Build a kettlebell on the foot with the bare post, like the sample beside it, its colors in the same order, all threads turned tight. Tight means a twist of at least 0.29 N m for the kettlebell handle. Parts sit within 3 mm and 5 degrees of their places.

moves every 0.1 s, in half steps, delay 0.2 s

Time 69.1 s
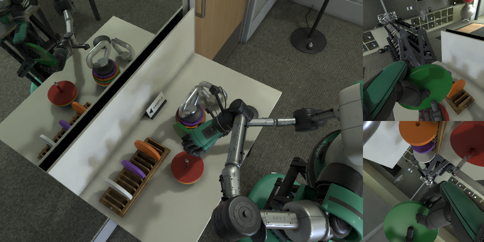C561 R496743365447427457442568455017t515532624i521565626m504563626r487563622l472565610e621773403 L495727362457587524571516568005t516462623i520442625m504443624r488444621l472444609e525682284

Rt504528487i499481492m500492496r501493498
Rt504527488i499479493m500490497r501492497l500498500 L504492499500500500500
R504496501505498495500 L504492497503500495500t507468483m500504499
R509494502510498490500t503527488 L503492495506498491500
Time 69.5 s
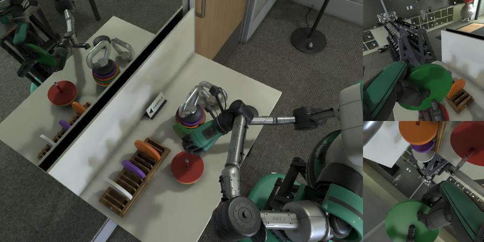C561 R496742365448427456442568455012t515536622i520564625m504562624r487560622l472562609e620772403 L495727362457587525571516568005t517462623i520442625m504443624r488445620l473444609e525682284

R511492506515500485500i500480492 L501492496510498486500e503498483
R511492506519500480500 L501494494511498484500
R512492508522500477500 L500496492513500481500
R514496510524500475500 L500500492514500479500
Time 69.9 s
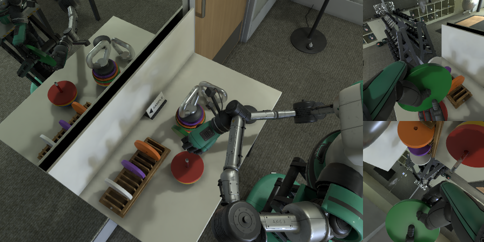C561 R497742366442436450449577461012t516535623i520564625m503561624r488559621l472561609e621768414 L495727361466589530571504570005t518462624i520442625m504444625r488445620l473444609e525683280

R514498510525500473500 L498506490516500477500
R514500510527502470500 L496510491515500475500
R512502510528502468500t500526488 L496516489517500474500t504468483m500502499r500501500
R512506510530502468500 L498522488517500474500
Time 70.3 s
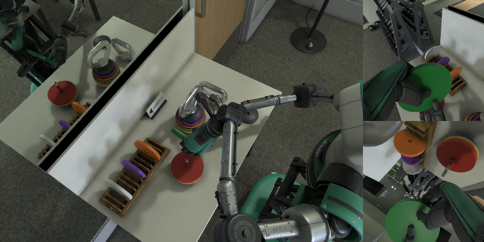C561 R499744367432456441464590475012t517536623i520565625m503561625r488559621l472561609e620758427 L495730361482589542570482569005t519463624i520442625m504444625r488446620l473444609e525687273

R512508510532502467500 L498526488517502474500
R512510510533502469500 L498530488517504472500
R510514508533502469500i500477491m501492496e470454516 L498536488517504474500
R509516506531504470500e467454510 L498540488516502477500e507524470
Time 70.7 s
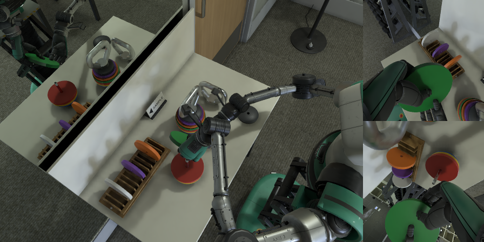C561 R501747369425484436484599495012t517536622i520566625m503561625r487559621l472561609e617750432 L494736360501583556565457563005t520463624i520442625m504444624r488446620l473444609e525694265

R507518505531504472500t499525489e465460501 L500540488514502477500t501468483m500501499r500501500e507520474
R507518503529502472500e465474488 L500540488512504479500e506520478
R506518501528500474500e466486480 L500540490511504482500t499468483e505522483
R504518501524502477500t498525489i500477492e469494477 L502538489508504486500e504520487
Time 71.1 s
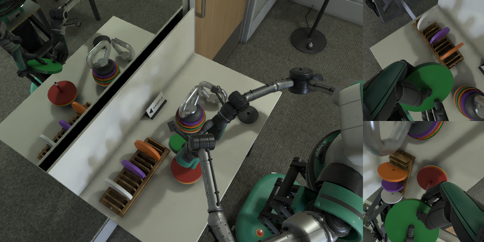C561 R502753369423511437502599514013t517536622i521566626m504562625r487559622l472561609e611744432 L494745359516572567556437554005t521463624i520443625m504444624r488447620l473444609e527699259

R504514501521502482500e472494479 L502532491506504489500e502514491
R504512501517500484500e476492482 L503526493502504491500t497468483i500518492r500501500e501510496
R504504501512500490500t497524489i498474490m501490495e483492487 L505514493e498504500
Le498500502
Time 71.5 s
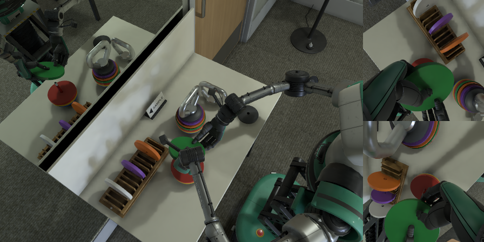C561 R503758369424527440514596525013t517536622i522567626m504562625r487560622l472561609e607744429 L493752358525563574549426546005t522463624i521443625m504444624r488447620l473444609e528704256

Lt496467483i497516493m500501500r500503499
R504496501506498497500
hold
L504502497t498475490i499513495
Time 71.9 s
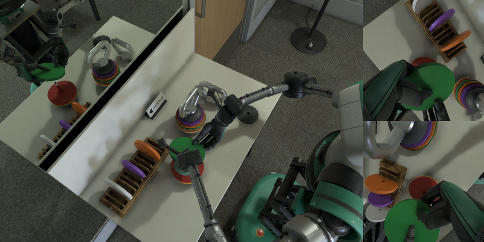C561 R503758369424529441516595526013t516536622i521567626m504563625r487561622l472561609e606745428 L493753358526562574548425546005t522463624i522443625m504444624r488447621l473444609e528704255

R502496502 L504504497493504503500t498491497i500504499m500500499r500501500
R502498500507498495500t497523490r501492497 L503504495494504501500t500501500i500499500m500499500r500499500l500499500
R502502500511498492500 L498506492498504498500i500498500m500498500r500498500l500498500
R504508497514500487500 L494510491502504498500t499500500i500498500m500497501r500497500l500497500
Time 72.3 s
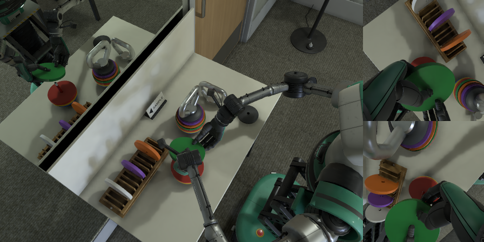C561 R502758370425530441516595527013t516536622i520566626m504563625r487560622l472561609e606744428 L493754358527561574548425545008t523466624i522442625m504444624r488447621l473444609e528705255

R503516495517500484500e477490478 L487518486505504493500t498500499i500500499m500497500r500496500l500497500
R503518493519500484500e477492474 L482522481506502491500t499500498i500500499m500496500r500496500l500497500
R503520493517500484500t496524489i500477491 L480528479506502491500t499499498
R503518493518500486500 L480532481509504492500
